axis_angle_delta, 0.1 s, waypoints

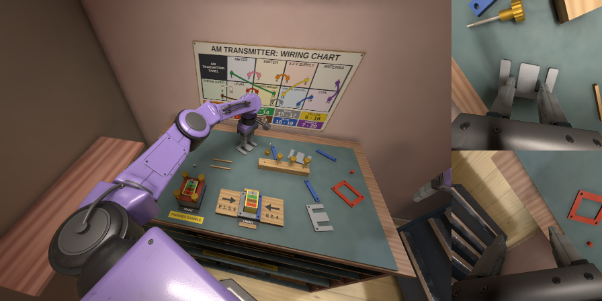R 671 -320 162, 0 0 -100, 0 100 0, 69. L 669 319 48, -1 -5 -100, -99 16 0, 38. Base. Head 36 48. Camera 114 46 663, 54 39 -74, 58 -81 0

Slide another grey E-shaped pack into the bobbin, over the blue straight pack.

right position: 0.0 -0.1 0.0; rotation: -0.62 -0.76 0.23 0.3
left position: 0.0 0.0 -2.1; rotation: -0.44 -0.09 -0.89 0.7
base: 0.0 0.0 -0.1
head: -0.8 -0.2
